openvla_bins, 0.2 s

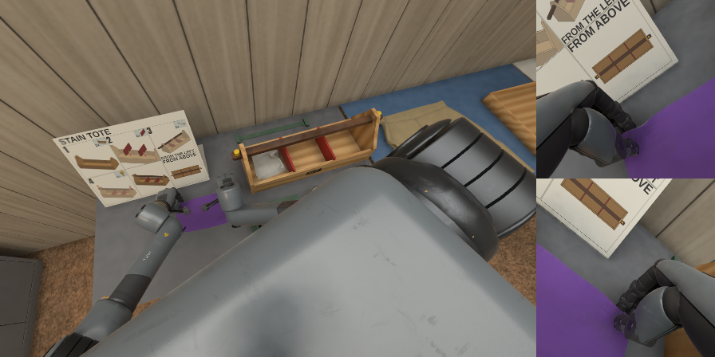R -163 55 882, 1 44 90, -30 -86 42, 0, tips 18 39 122, 24 58 126, 6 55 124, -13 42 60. L -348 101 851, 3 43 90, 31 85 -42, 14, tips 17 -34 125, 25 -64 128, 6 -65 128, -13 -42 60. Base. Head -36 64. Camera 837, 0 -44 -90

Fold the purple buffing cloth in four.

128 127 127 128 128 128 146 128 117 128 129 137 126 128 134 127 128 126 132 128 128 127 128 128 128 255 128 142 125 130 116 125 128 117 126 128 130 132 128 128 128 128 128
